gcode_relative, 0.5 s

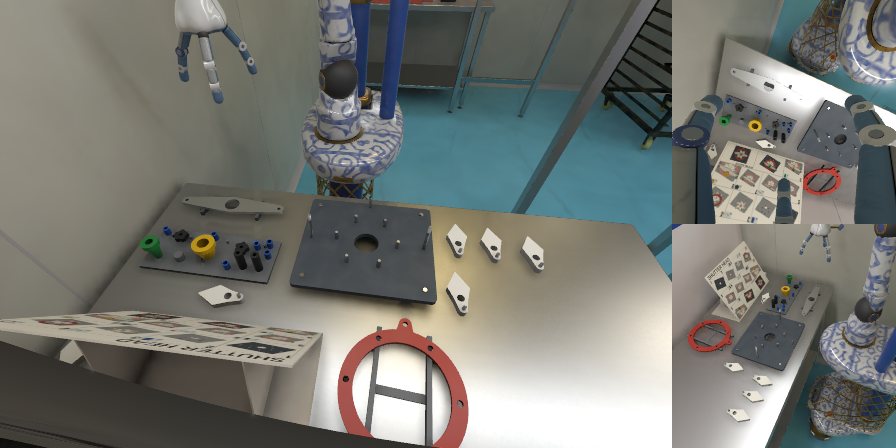R 354 -208 362, 0 0 -100, 13 99 0, 142, tips 0 -82 147, 71 41 147, -71 41 147. Base. Camera 961 134 620, -67 -11 -73, -15 99 -1

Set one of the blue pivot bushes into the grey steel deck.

M100 (base) 31.2 -92.0 -0.7
